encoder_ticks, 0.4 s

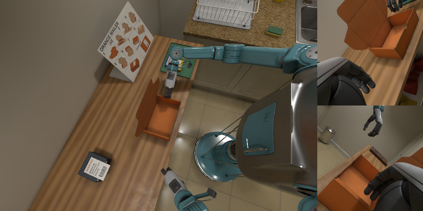R joints 58 26 -46 56 101 -76 -77, 543 -131 995, 0 29 -96, 2 96 29, 32, tips 15 24 124, 22 71 125, 4 71 125. L joints 53 80 -59 128 66 -52 22, 404 285 1052, 0 0 -100, -87 50 0, 40, tips 15 -20 124, 21 -74 126, 4 -74 125. Torso joints 406. Base. Camera 434 241 1762, 18 -34 -92, -95 -31 -7
2713,2338,1522,2691,3203,1180,1174,32,15,24,124,22,71,125,4,71,125,2646,2958,1381,3507,2802,1460,2293,40,15,-20,124,21,-74,126,4,-74,125,406,0,0,2048

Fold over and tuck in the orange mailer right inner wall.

2692,2315,1543,2609,3225,1175,1086,32,16,24,124,22,71,125,4,71,125,2647,2954,1381,3505,2802,1457,2292,40,15,-20,125,21,-75,126,4,-74,125,406,0,0,2048
